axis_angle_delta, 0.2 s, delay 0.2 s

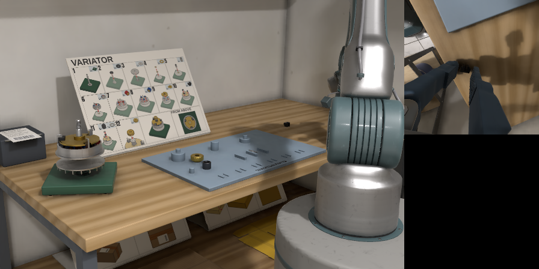R 374 -491 26, 16 -12 -98, 78 -59 20, 29. Base. Camera -404 795 460, 71 -65 -28, -68 -74 1

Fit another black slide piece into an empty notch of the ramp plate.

position: -0.1 0.2 -0.9
